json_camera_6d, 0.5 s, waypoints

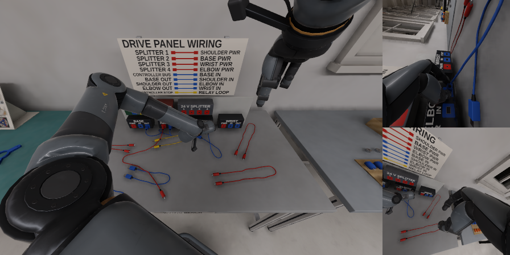R 169 -76 299, 0 72 69, 49 -60 63, 16, tips 17 24 124, 26 69 125, 6 44 75, -13 40 67. L 102 4 785, 8 -6 100, -95 29 9, 0, tips 13 -35 123, 24 -57 125, 6 -45 64, -14 -43 57. Base. Head 30 44. Camera 598, 0 -72 -69
{"right": {"position": [0.169, -0.076, 0.299], "rotation": [-0.870, -0.343, 0.354, 0.493, -0.604, 0.626], "gripper": 0.016, "thumb": [0.017, 0.024, 0.124], "index": [0.026, 0.069, 0.125], "middle": [0.006, 0.044, 0.075], "ring": [-0.013, 0.040, 0.067]}, "left": {"position": [0.102, 0.004, 0.785], "rotation": [0.292, 0.956, 0.035, -0.953, 0.288, 0.093], "gripper": 0.000, "thumb": [0.013, -0.035, 0.123], "index": [0.024, -0.057, 0.125], "middle": [0.006, -0.045, 0.064], "ring": [-0.014, -0.043, 0.057]}, "base": [0.000, 0.000, 0.000], "head": [0.516, 0.769]}

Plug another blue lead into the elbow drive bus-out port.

{"right": {"position": [0.169, -0.077, 0.301], "rotation": [-0.870, -0.342, 0.354, 0.493, -0.603, 0.628], "gripper": 0.016, "thumb": [0.017, 0.024, 0.124], "index": [0.025, 0.069, 0.125], "middle": [0.006, 0.044, 0.075], "ring": [-0.013, 0.040, 0.067]}, "left": {"position": [0.102, -0.011, 0.800], "rotation": [0.298, 0.953, 0.048, -0.952, 0.293, 0.093], "gripper": 0.000, "thumb": [0.024, -0.076, 0.099], "index": [0.021, -0.018, 0.098], "middle": [0.006, -0.045, 0.063], "ring": [-0.013, -0.043, 0.056]}, "base": [0.000, 0.000, 0.000], "head": [0.516, 0.769]}
